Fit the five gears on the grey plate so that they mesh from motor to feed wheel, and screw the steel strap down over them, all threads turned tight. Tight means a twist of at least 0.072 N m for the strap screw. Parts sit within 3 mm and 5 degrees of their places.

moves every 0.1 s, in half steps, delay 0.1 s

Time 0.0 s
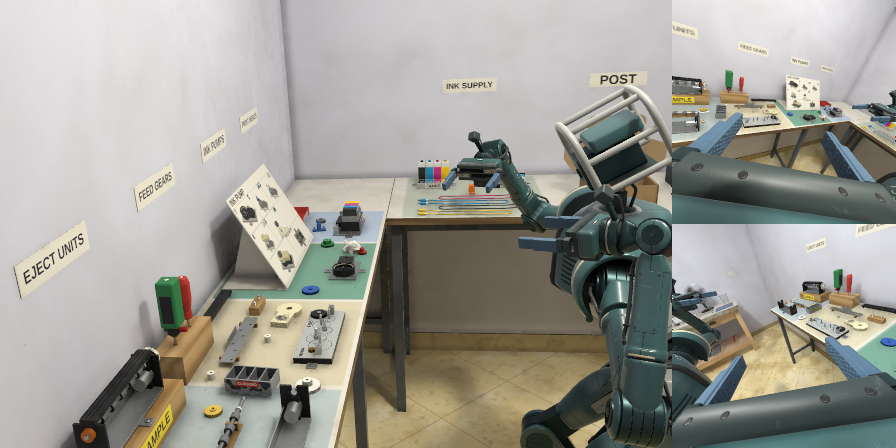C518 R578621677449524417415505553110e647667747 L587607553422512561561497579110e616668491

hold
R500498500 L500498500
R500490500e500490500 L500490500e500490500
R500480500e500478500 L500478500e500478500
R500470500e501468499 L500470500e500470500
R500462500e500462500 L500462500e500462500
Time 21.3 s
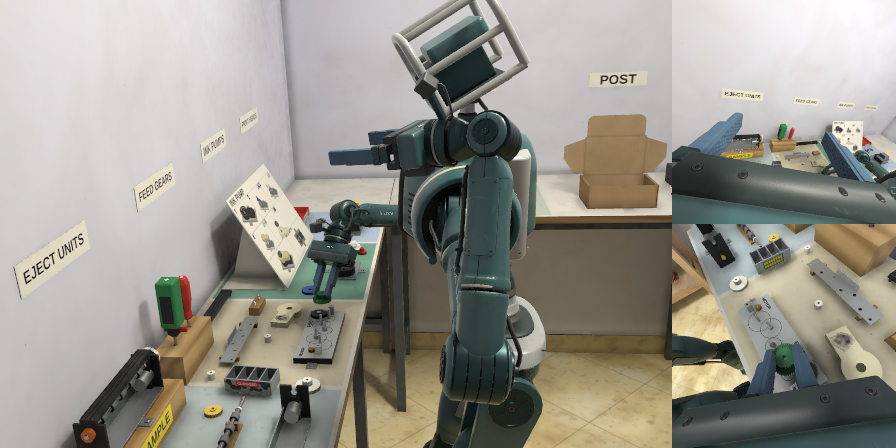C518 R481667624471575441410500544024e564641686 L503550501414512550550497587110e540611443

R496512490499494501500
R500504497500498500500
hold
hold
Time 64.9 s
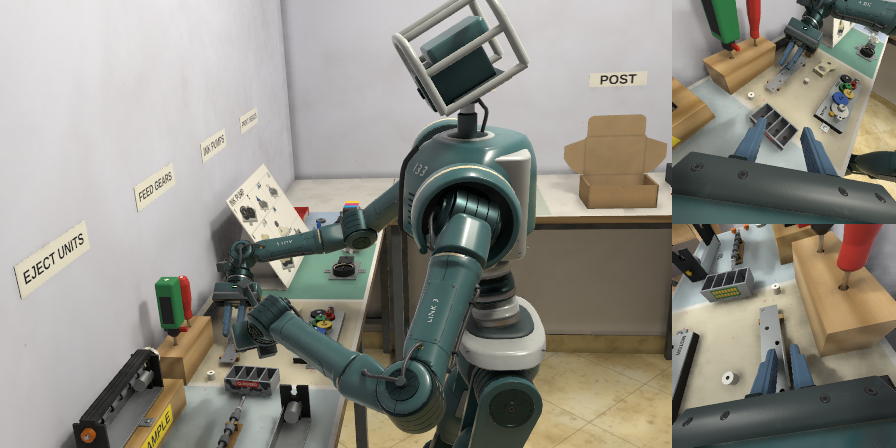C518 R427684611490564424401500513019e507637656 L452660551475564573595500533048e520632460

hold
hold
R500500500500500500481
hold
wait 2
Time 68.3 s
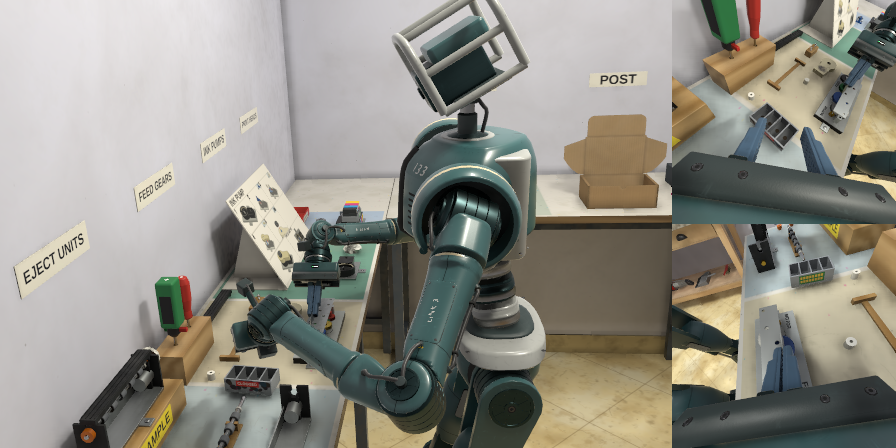C518 R477675611490564424401501514001e552646680 L452660551475564573595500533048e520632460

R500508500500500500500
R501508499
R500510500
R500510500
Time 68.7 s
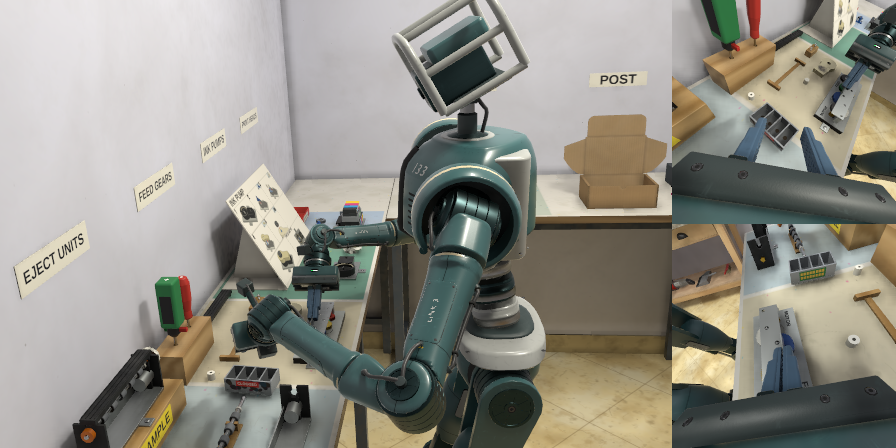C518 R477676611490564424401501513001e552647679 L452660551475564573595500533048e520632460

hold
hold
R500502500500500500513
hold
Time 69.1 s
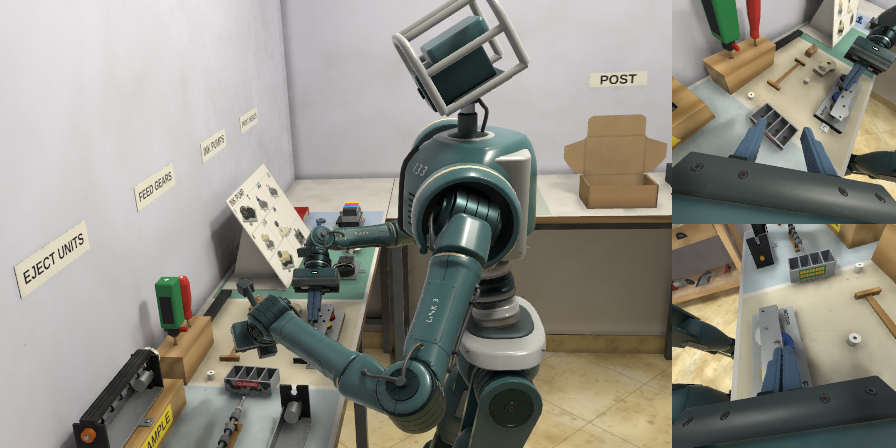C518 R477677611490564424401501513001e552647679 L452660551475564573595500533048e520632460

hold
hold
hold
hold
R500478500
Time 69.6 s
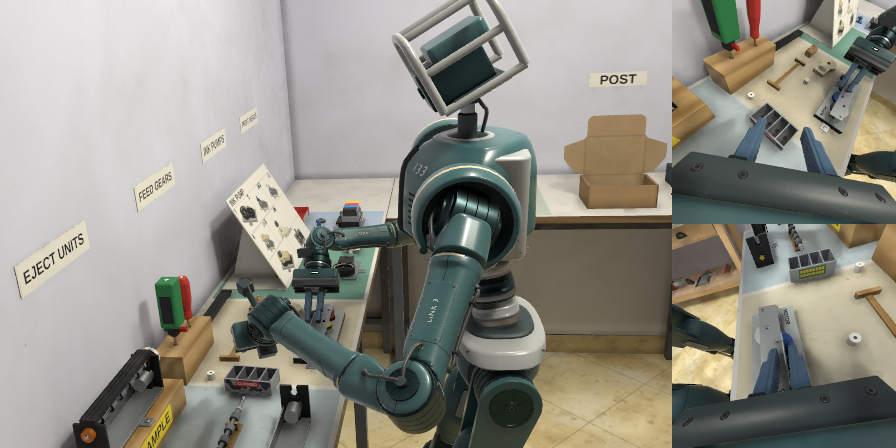C518 R477678611490564424401501513014e552647679 L452660551475564573595500533048e520632460

R498458504501500499500
R482460522510506496503
R466476540520512492505
R455494555526516490500
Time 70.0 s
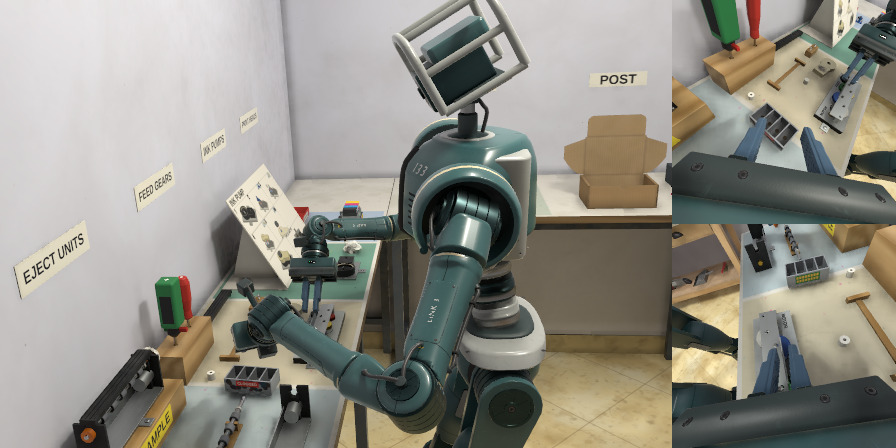C518 R474671614490568427401502516019e550645681 L452660551475564573595500533048e520632460

R451506562529518487503
R451510564532518487500
R451510564532518487500
R451508564530518489500
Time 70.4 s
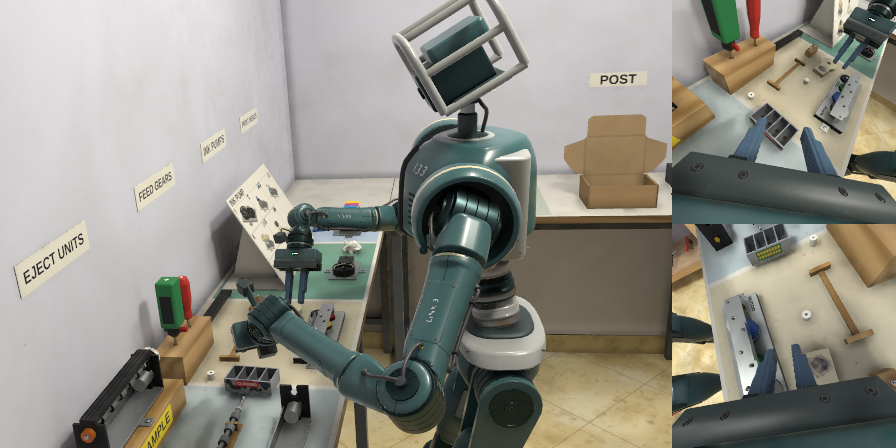C518 R464672627488583445405506530022e541640684 L452660551475564573595500533048e520632460

R451508564530518489505
R451508564532518487500e450484487
R451508564532518487503e447484484
R453508565532518487500
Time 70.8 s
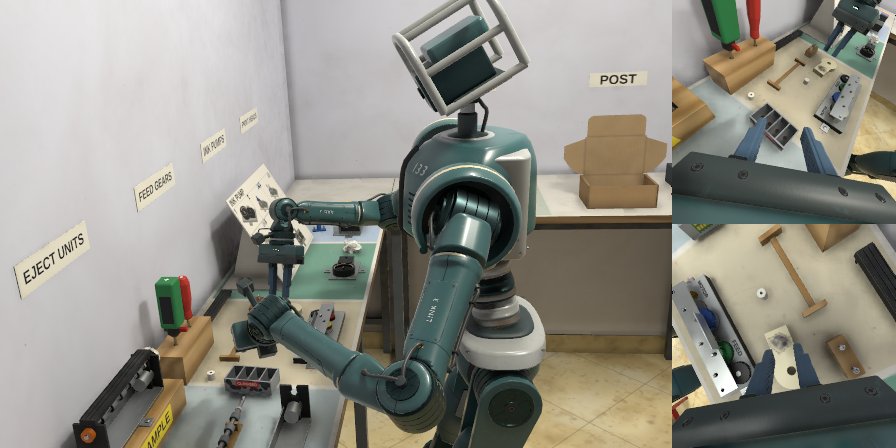C518 R453674641490594467410506544030e530636683 L452659551475564573595500533048e520632460

R452508566532518487503
R453506565530518489500
R455506560529518490500
R465504548524514491500
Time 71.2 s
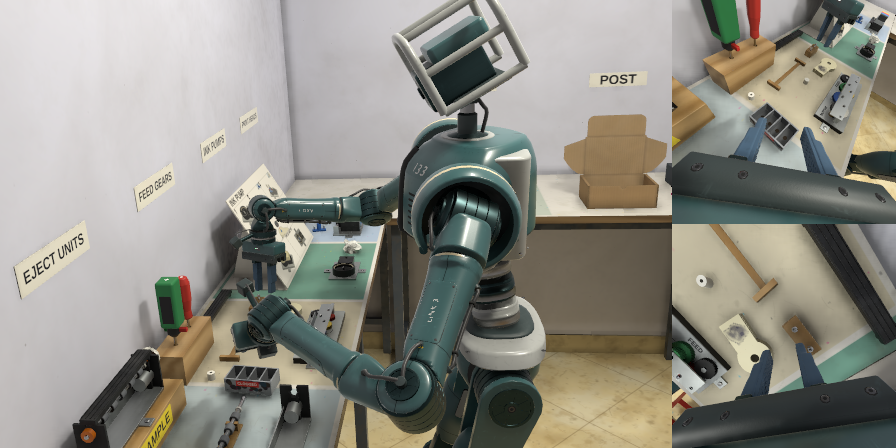C518 R442676656497600492418502558033e516629678 L452660551475564573595500533048e520632460

R476502533517508495500
R488500516509504498500
hold
R500500500
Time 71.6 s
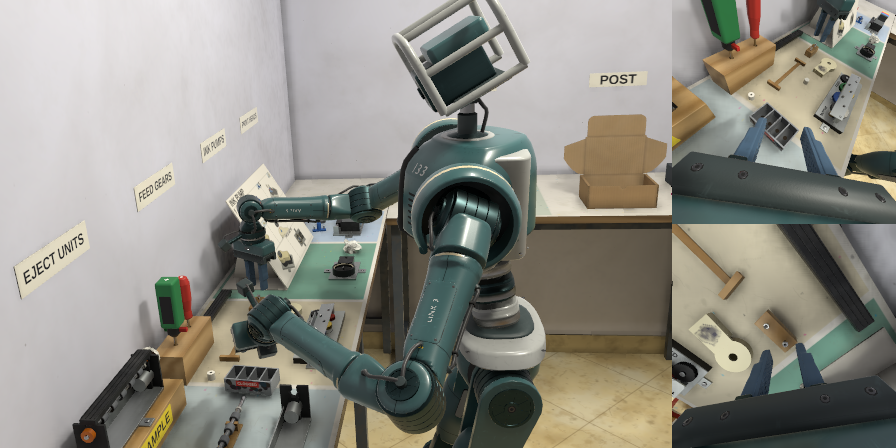C518 R438676661500600500421500561033e512627676 L452660551475564573595500533048e520632460

hold
hold
R497512500500500500491
R497524500500500500487
R499528499
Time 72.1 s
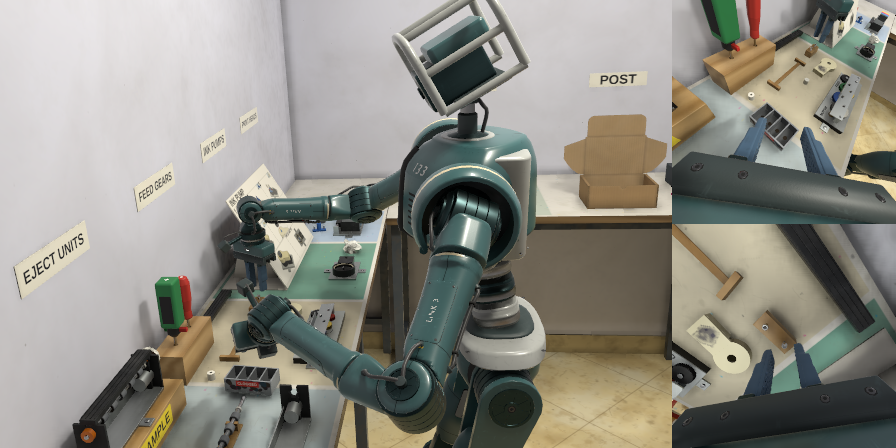C518 R438678661500600500421500561024e512627676 L452660551475564573595500533048e520632460

R499524501
R501520501
R500518500
hold
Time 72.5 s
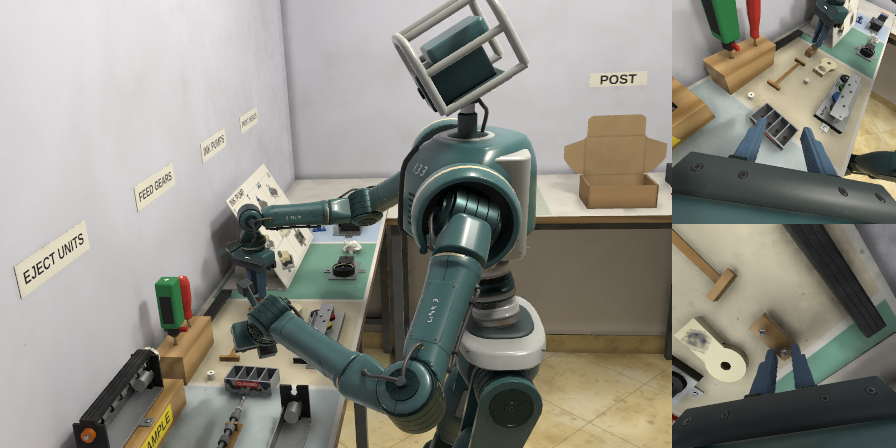C518 R438682661500600500421500561020e512628674 L452660551475564573595500533048e520632460

hold
hold
R501500501500500500480
hold
hold
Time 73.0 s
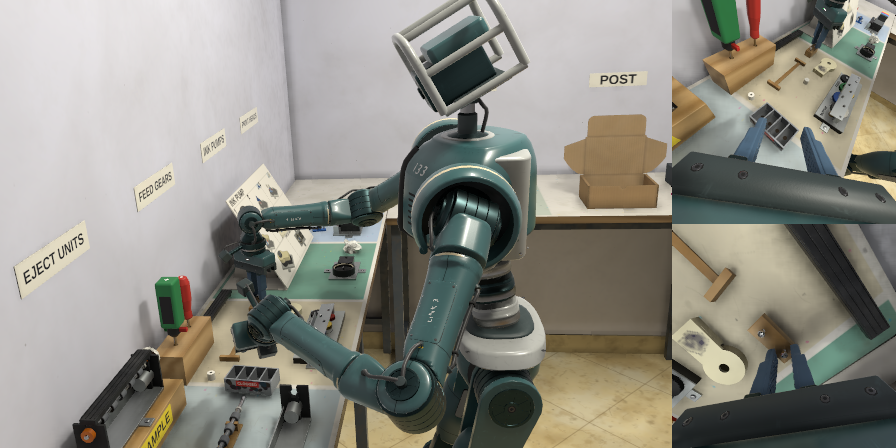C518 R438683661500600500421500561015e512629674 L452660551475564573595500533048e520632460

hold
hold
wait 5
R500480500
R504460496500498500500
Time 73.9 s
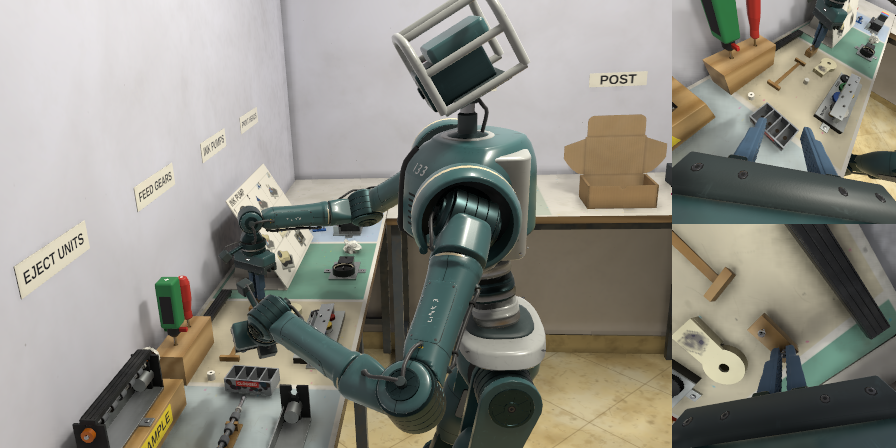C518 R438683661500600500421500561008e512628675 L452660551475564573595500533048e520632460

R529458484500490500500e520502519
R558470471500482500500e541514527
R579482462500476500500
R588490454499474499500
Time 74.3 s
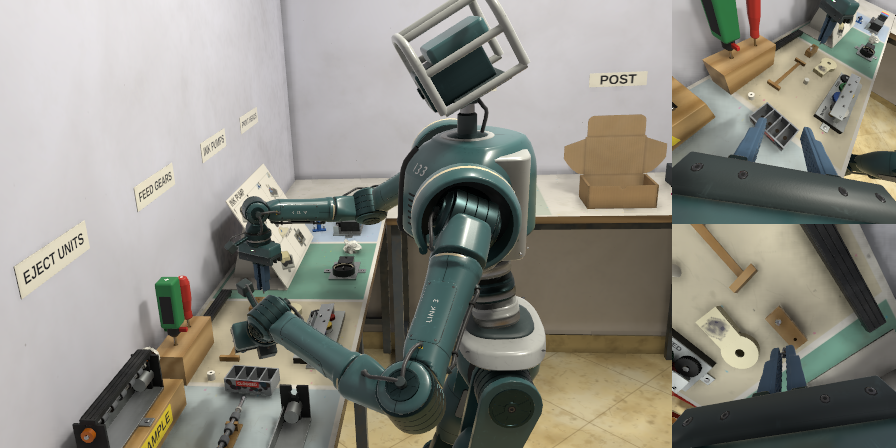C518 R446675657499600501416499554008e519630680 L452660551475564573595500533048e520632460

R593494453499472499500
R594494452500470497500
R594494452501470499500
R593496453499472499500
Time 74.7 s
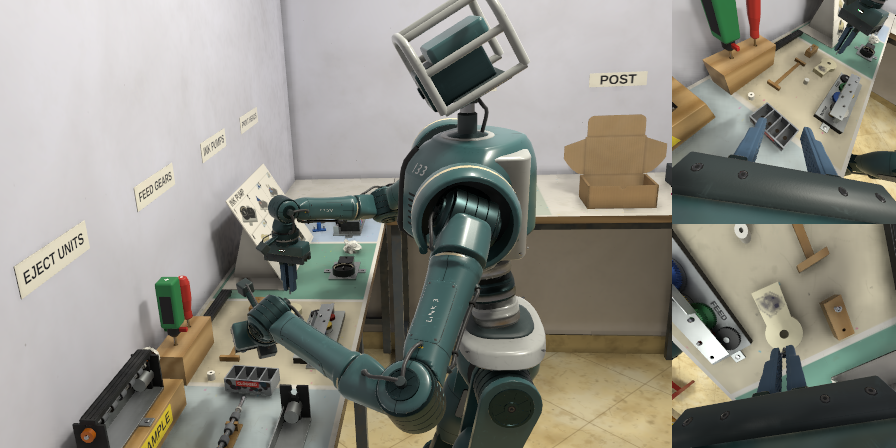C518 R463674649499600501407499538008e528631685 L452660551475564573595500533048e520632460

R591496454499472499500e542506516
R585496457499474499500
R561504469501482499500
R533512483501490499500
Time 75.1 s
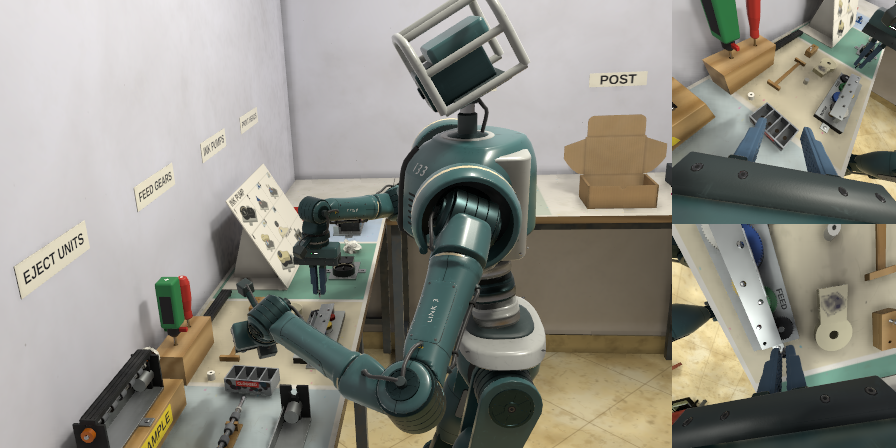C518 R484672638499600500401499516008e537632690 L452660551475564573595500533048e520632460

R514512492499496499500
hold
R500500500
hold
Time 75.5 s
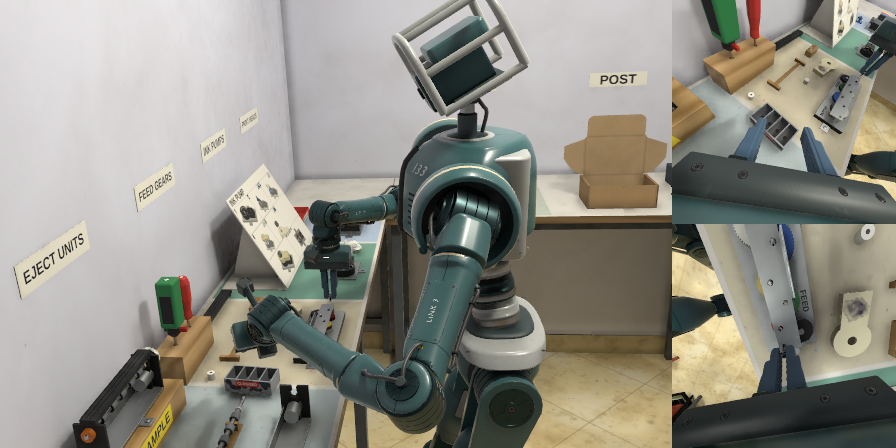C518 R487674637500600500401500514008e538632690 L452660551475564573595500533048e520632460

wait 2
R500508500
R501514501
R503516500
R500512500
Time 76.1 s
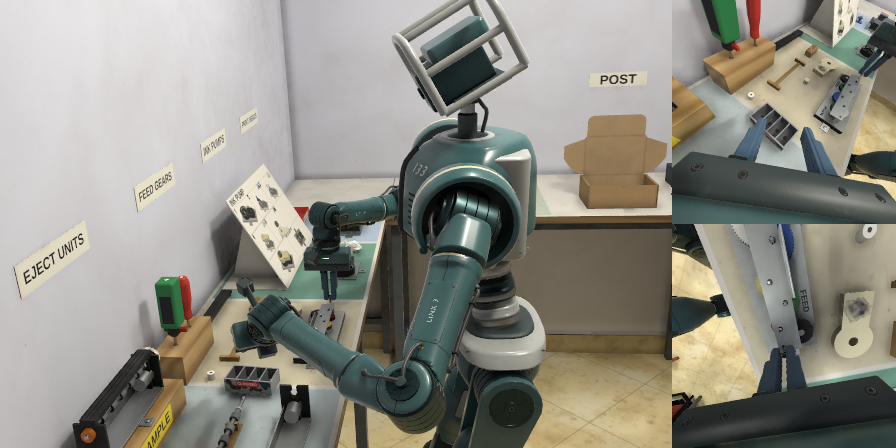C518 R487676637500600500401500514008e539632690 L452660551475564573595500533048e520632460

R500510500
R500508500
hold
hold
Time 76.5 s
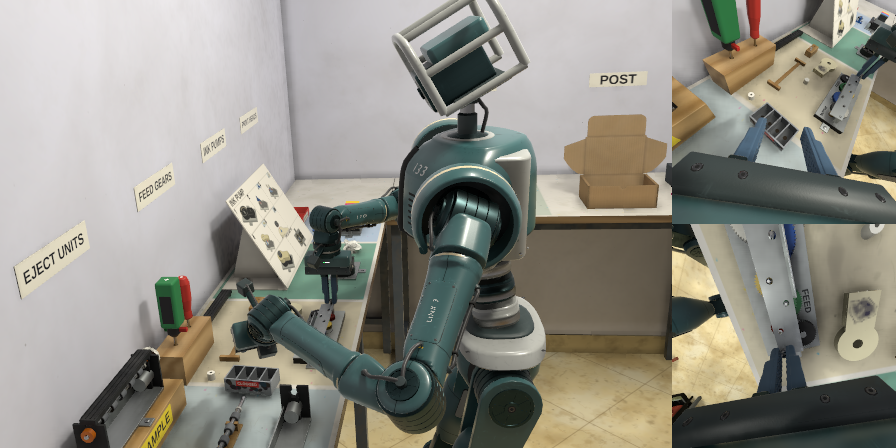C518 R487678637500600500401500514008e540633690 L452660551475564573595500533048e520632460

hold
R500506500
R500512500500500500510
R500510500500500500508
hold
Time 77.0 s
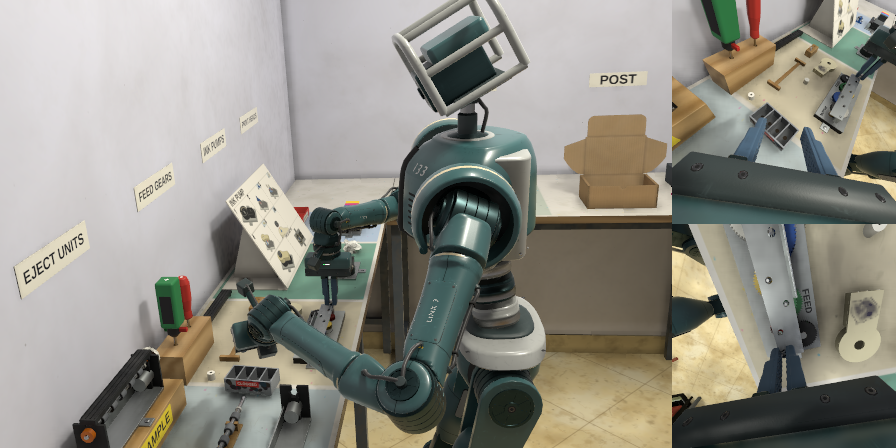C518 R487679637500600500401500514010e540633689 L452660551475564573595500533048e520632460

R500500500
hold
hold
R500480500
R496462501500500500503
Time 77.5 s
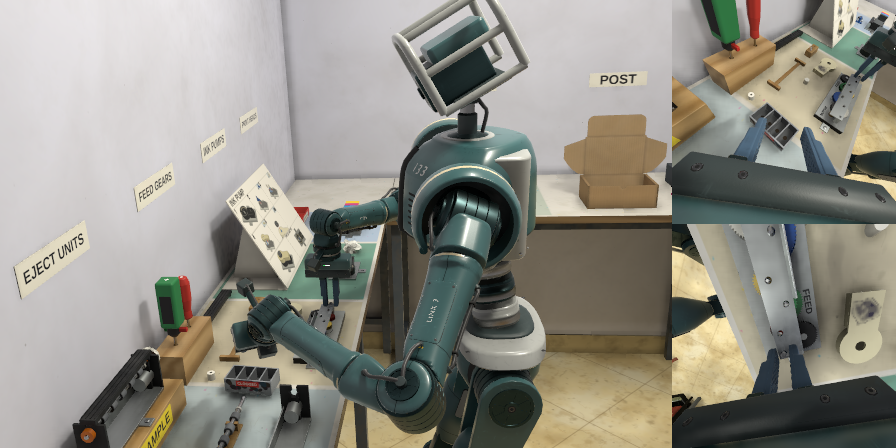C518 R487679637500600500401500514016e540633689 L452660551475564573595500533048e520632460

R474460507500506500500
R448470515500516500503
R427488521500522500500
R413502526500526500504
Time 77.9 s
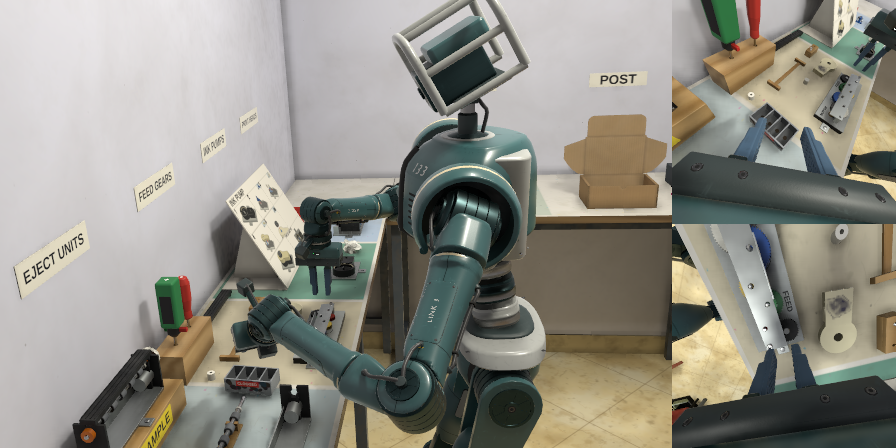C518 R480672639500600500402500521022e535632689 L452660551475564573595500533048e520632460

R405508527500528500500
R405508527500528500503
R407510529501528501500
R407510529501528501504
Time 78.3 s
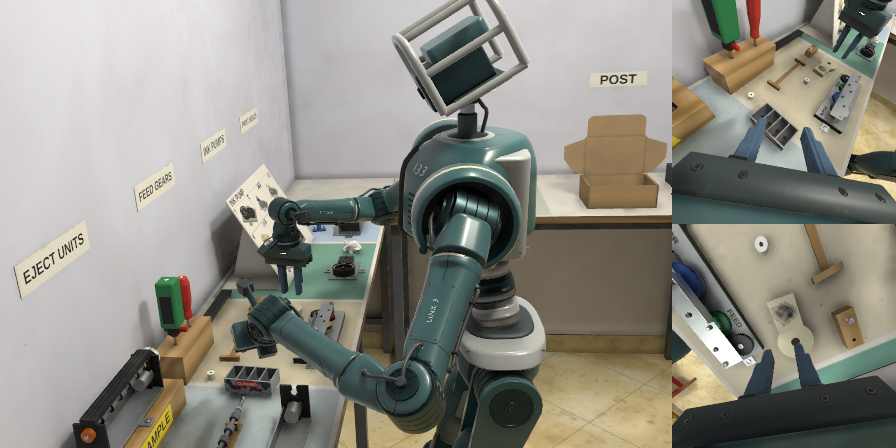C518 R460674645501600500409501540029e525632683 L452660551475564573595500533048e520632460

R408510527501528501500
R414508525499526501500
R431508520500520503500
R453506514501514501500
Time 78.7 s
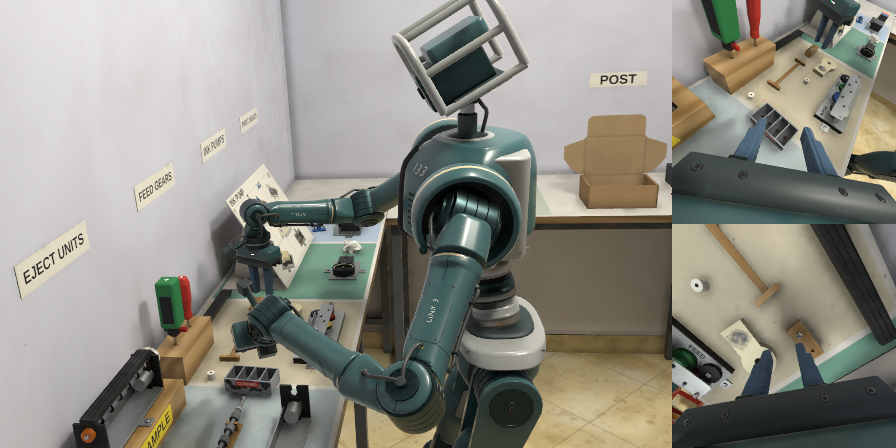C518 R441675650501600499418501558033e513629675 L452660551475564573595500533048e520632460

R477502508
hold
hold
hold
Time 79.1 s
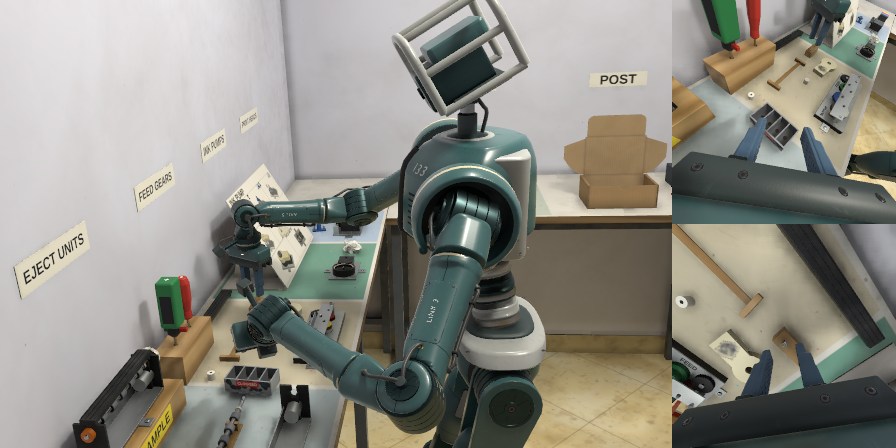C518 R437676651501600500421500561033e508627672 L452660551475564573595500533048e520632460

hold
R499514499500500500491
R497526500499502501488
R499528499
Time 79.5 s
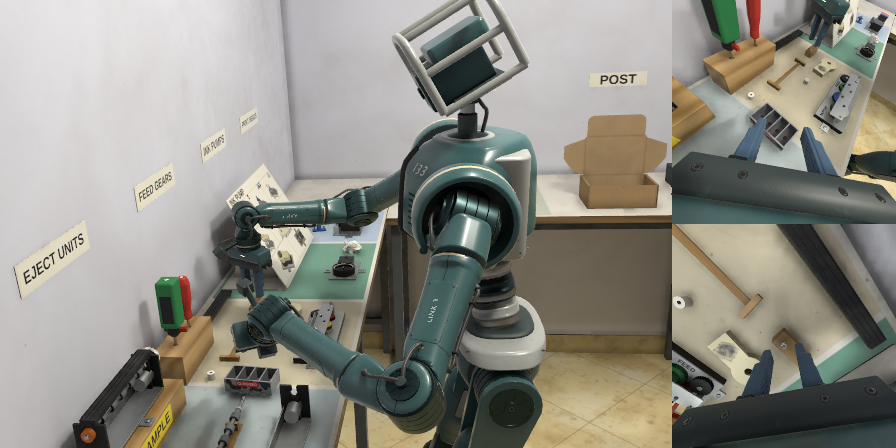C518 R437678651500600500421500561027e509628672 L452660551475564573595500533048e520632460

R500522500500500500497
R500520500
R500516500
R500510500
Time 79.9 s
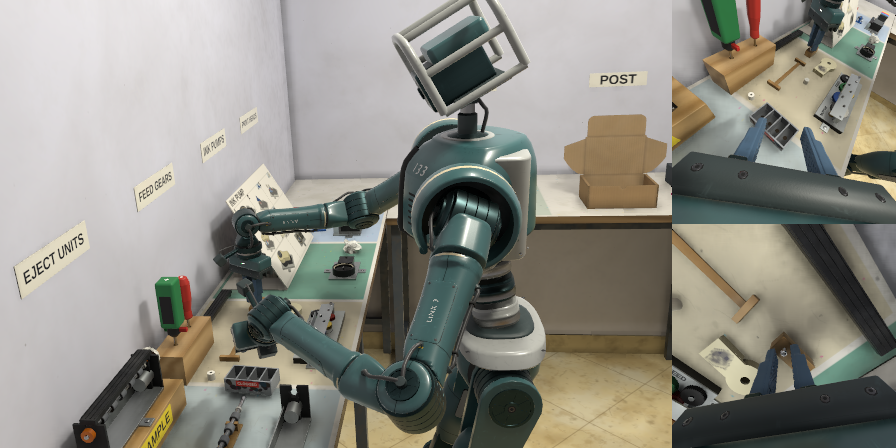C518 R437683651500600500421500561019e509629671 L452660551475564573595500533048e520632460

hold
hold
R500500500500500500481
hold
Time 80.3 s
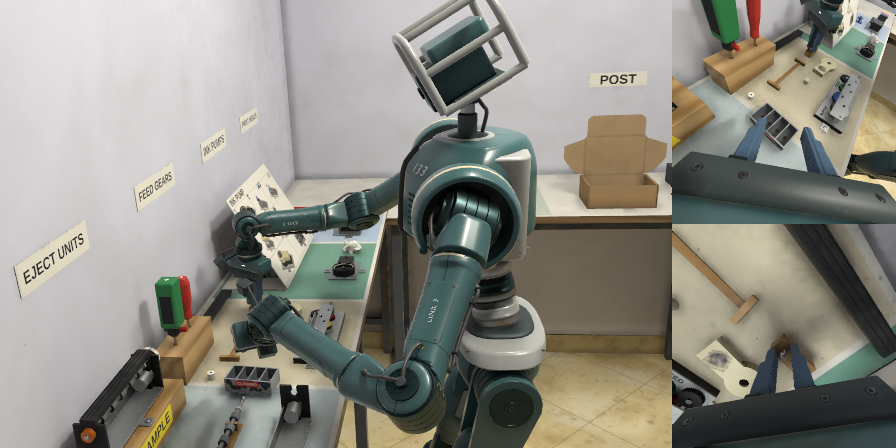C518 R436683651500600500421500561019e509630670 L452660551475564573595500533048e520632460

hold
hold
hold
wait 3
R500476500
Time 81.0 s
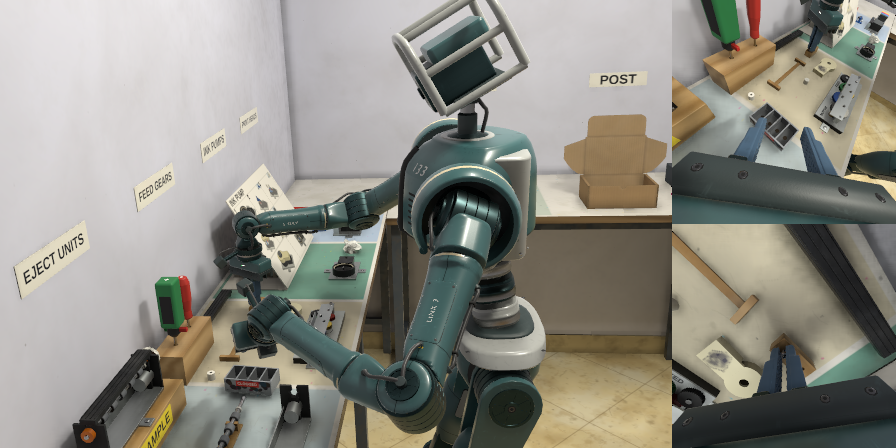C518 R436683651500600500421500561008e509630670 L452660551475564573595500533048e520632460

R503454497
R512446481500496500500
R526454460500490500500
R542472437500484500500e513516499
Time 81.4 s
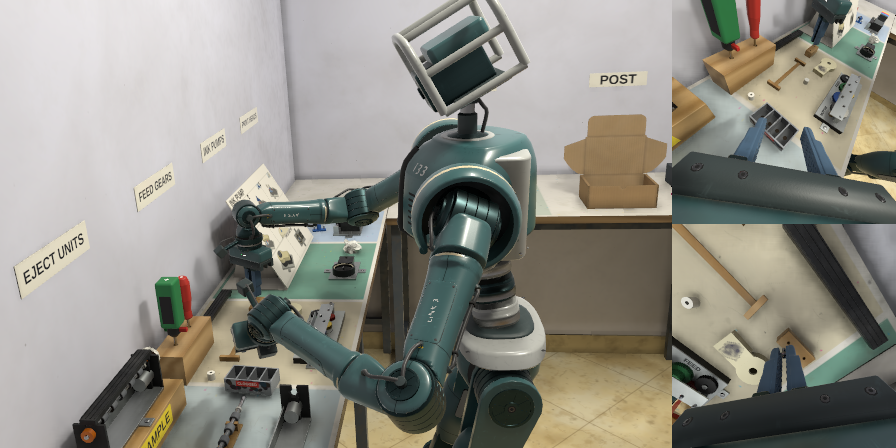C518 R438674648500600500420500560008e509628672 L452660551475564573595500533048e520632460

R556490419500482500500e516524494
R561498409500480500500e510512499
R561500409500478500500e503504500
R560502412499478499500e496498498
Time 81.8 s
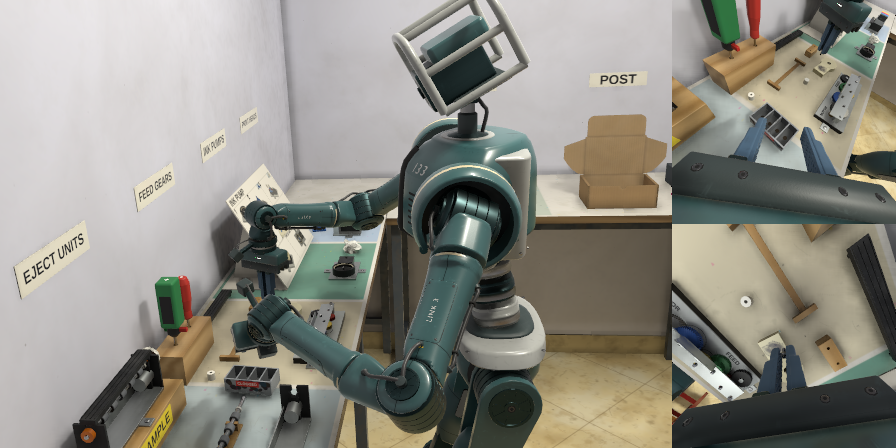C518 R450672631499600500412499548008e512631672 L452660551475564573595500533048e520632460

R560502412500480497500e491498490 L500500500
R559500411500480500500e482494486
R561498409499478499500e480496478
R561500409499478499500e474492475
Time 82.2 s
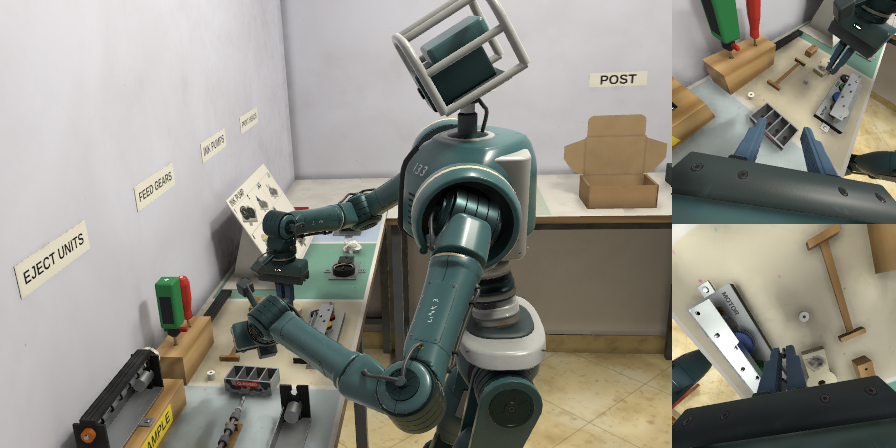C518 R463672612499600500406499534008e510630671 L452660551475564573595500533048e520632460

R559500411500480500500e472494466
R559500411500480500500e469492460
R554500417499480499500e472496455
R539508442499486499500
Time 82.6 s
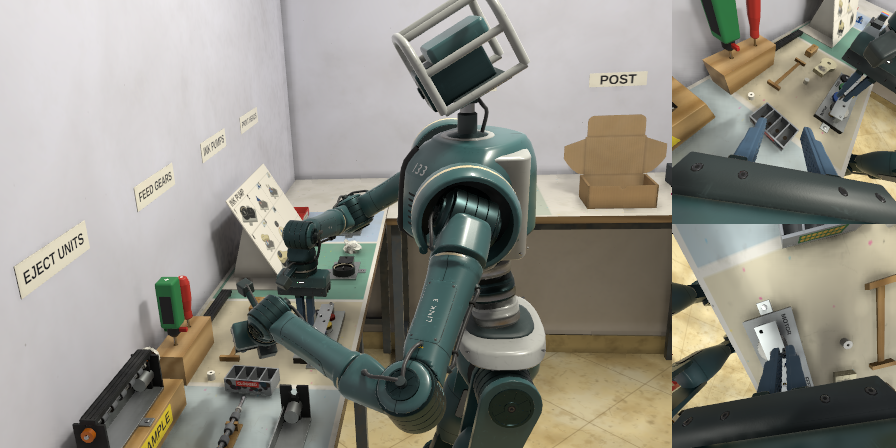C518 R476672593500600500402499519008e504629664 L452659551475564573595500533048e520632460

R523516468500492500500
R509514486
hold
hold
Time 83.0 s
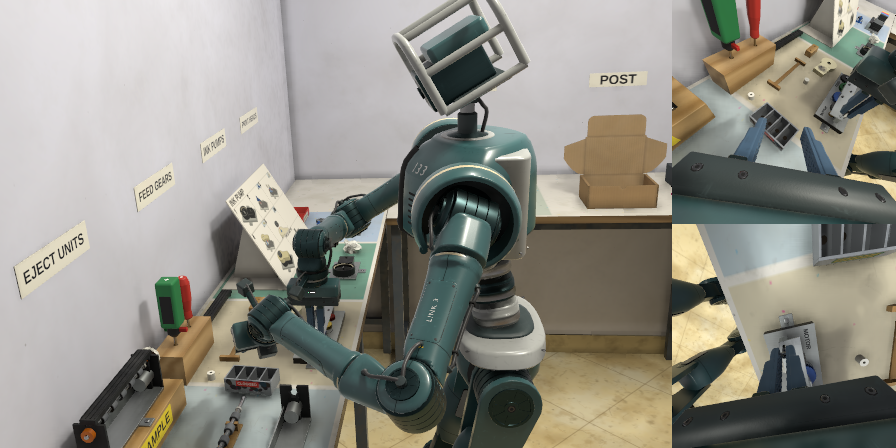C518 R480674587500600500401500513008e502630658 L452660551475564573595500533048e520632460

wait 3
R500508503
R500514503
R500514503
R499510501
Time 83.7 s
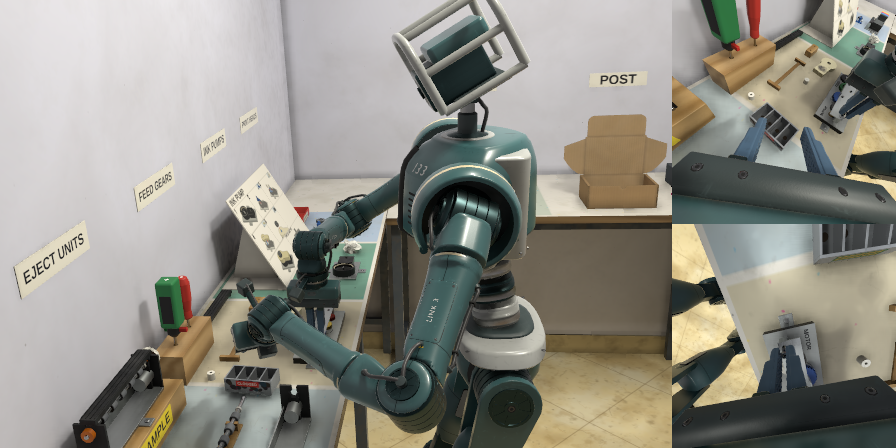C518 R480676587500600500401500514008e503631658 L452660551475564573595500533048e520632460

R500510500
R500510500
hold
hold
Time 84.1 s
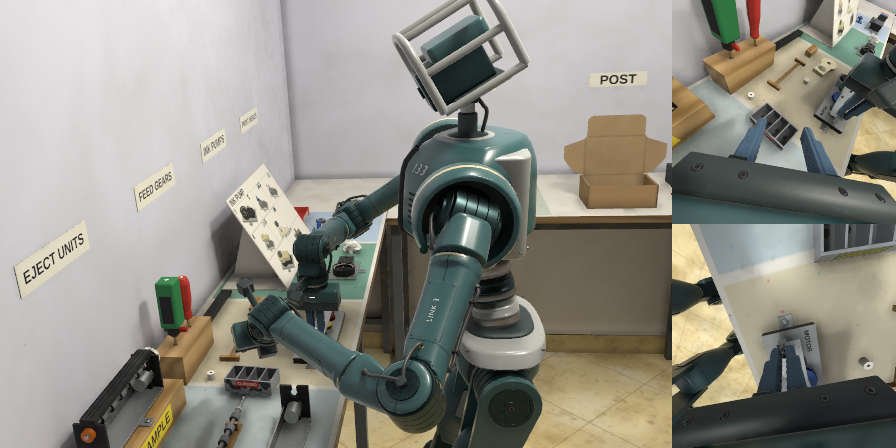C518 R480677588499600500401499514008e503631659 L452660551475564573595500533048e520632460

hold
R501504501
hold
R500502503
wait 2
R499502501
R497502500
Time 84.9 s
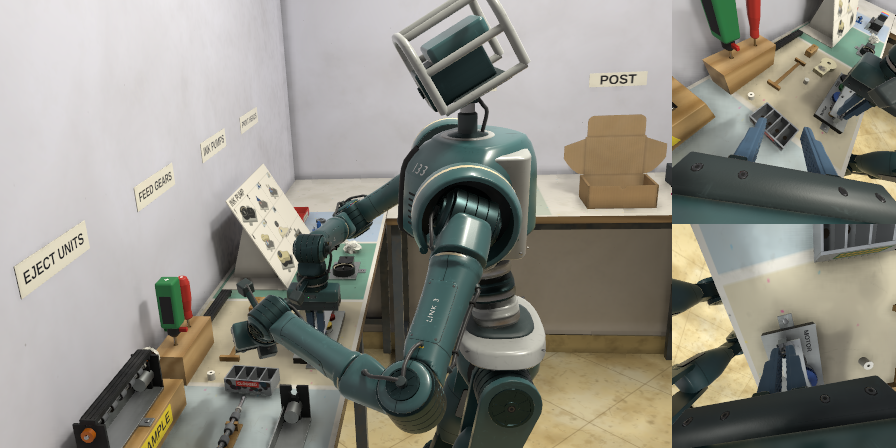C518 R480677588500600500401500513008e503631659 L452660551475564573595500533048e520632460

R499502499
R500502497
R502502496
hold
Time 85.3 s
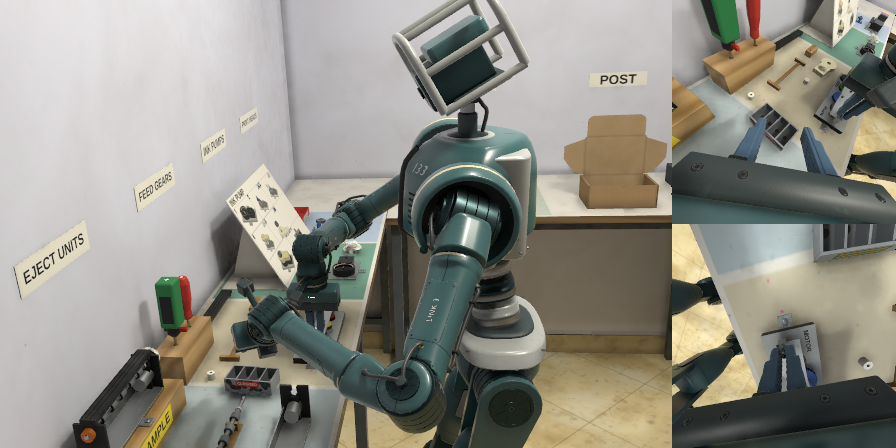C518 R480677588500600500401500514008e503631658 L452660551475564573595500533048e520632460

R503502497
R504502499
R504502502
R503502503
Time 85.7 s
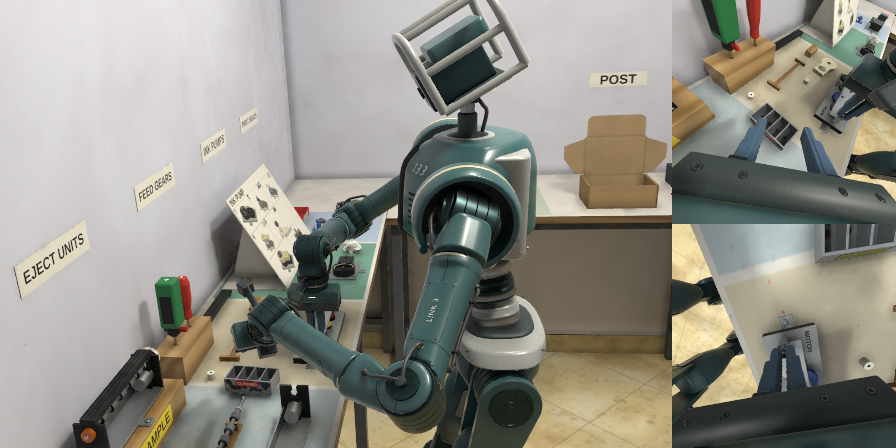C518 R481678587500600500401500513008e503631658 L452660551475564573595500533048e520632460

R501500504
R500500503
R498500504
R499502501
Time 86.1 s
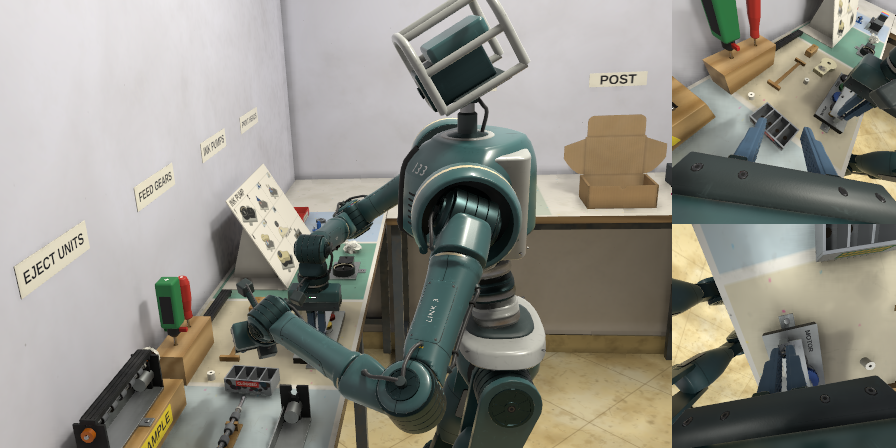C518 R481678588500600500401500513008e503631659 L452660551475564573595500533048e520632460

R497504500
hold
hold
hold
R500506500
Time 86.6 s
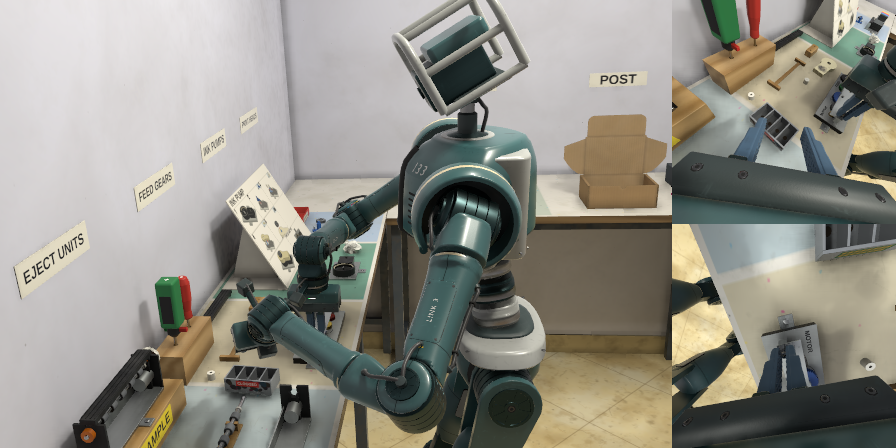C518 R480678588500600500401500514008e503631659 L452660551475564573595500533048e520632460

R500510500500500500510
R500508500500500500508
hold
hold
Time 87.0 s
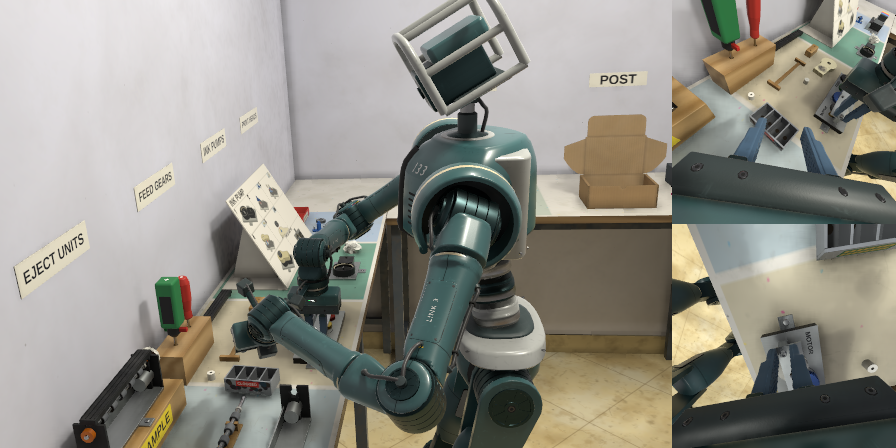C518 R480680588500600500401500513016e504632659 L452660551475564573595500533048e520632460

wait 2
R500486500
R500470500
R500452500
R499444499500500500524e474460505
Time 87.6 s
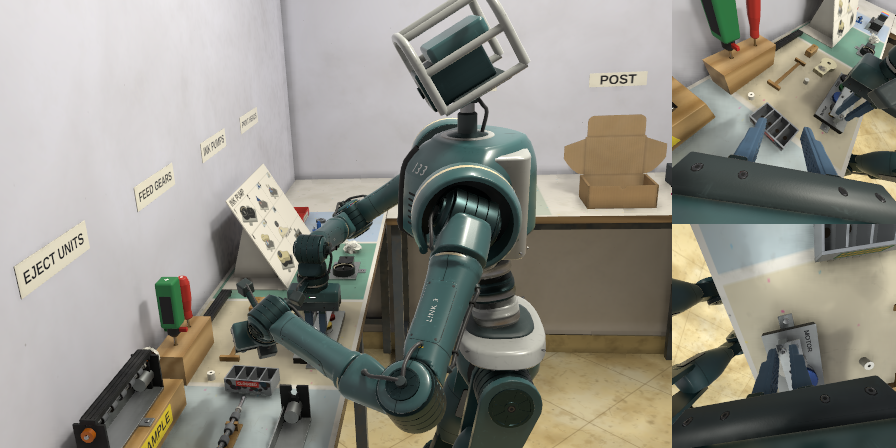C518 R481675588500600500401500513016e502630659 L452660551475564573595500533048e520632460

R499452499e471454507
R500466500e481466506
Re491484502
R500494500
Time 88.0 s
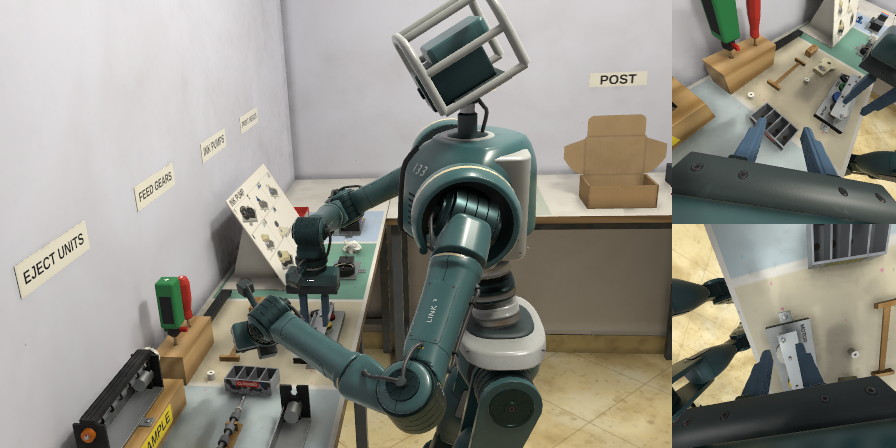C518 R480666588500600500401500513040e498622660 L452660551475564573595500533048e520632460

R500500500
hold
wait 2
B500499496
B499498485
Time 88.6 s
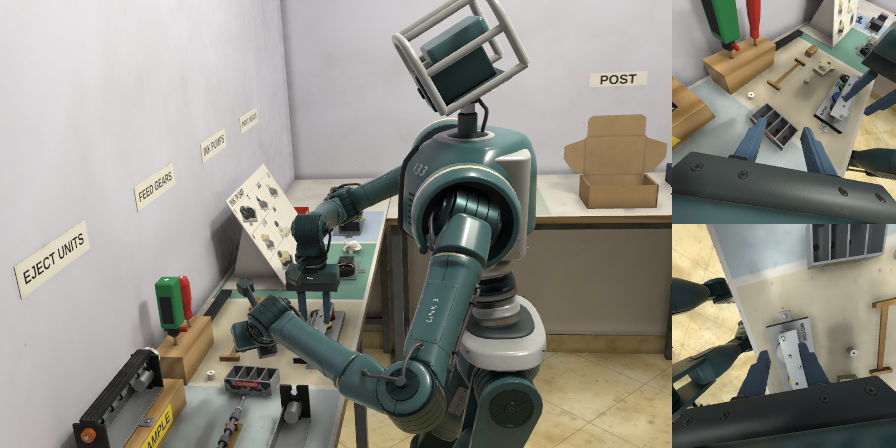C518 R480666588500600500401500514040e498622660 L452660551475564573595500533048e520632460

B499496469
B499495454
B498493442
B498492433
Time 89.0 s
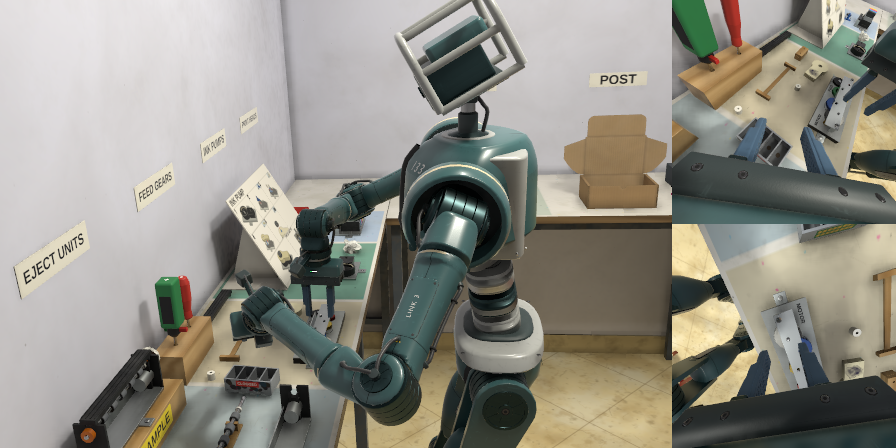C518 R484666601500600500403500526040e510622670 L451660568484564575598500520048e507632469

B498491429
B498492429
B498492433
B498493441
